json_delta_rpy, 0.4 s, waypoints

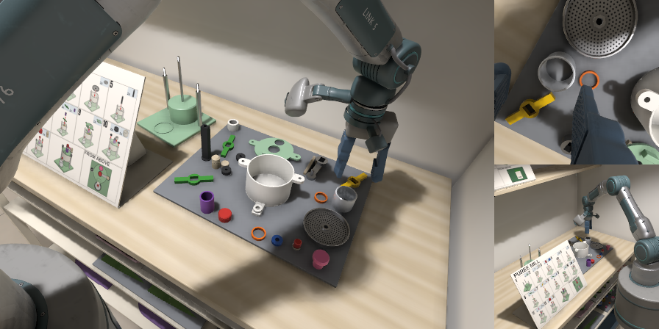R 627 -269 119, 1 0 -100, -34 94 -1, 60. Base. Camera 113 -322 546, 64 36 -68, 54 -84 6

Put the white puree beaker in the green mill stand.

{"arm": {"position": {"x": 1.4, "y": -2.3, "z": -85.2}}, "base": {"forward": 0.1, "left": -0.2, "turn_left": 0.0}}
